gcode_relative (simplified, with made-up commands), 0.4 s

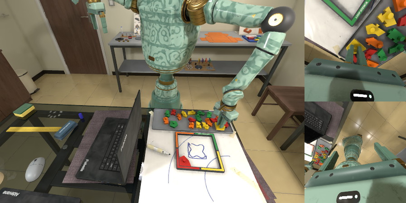R 387 -143 1207, 0 0 -100, 0 -100 0, 110. L 119 529 792, 0 1 -100, -33 -94 -1, 11. Base. Camera 734 708 1390, -49 -60 -63, -76 65 -3

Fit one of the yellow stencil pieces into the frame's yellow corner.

T2 G91 G1 X62.7 Y28.8 Z35.6 A-0.3 B-0.1 C28.2 S6.8
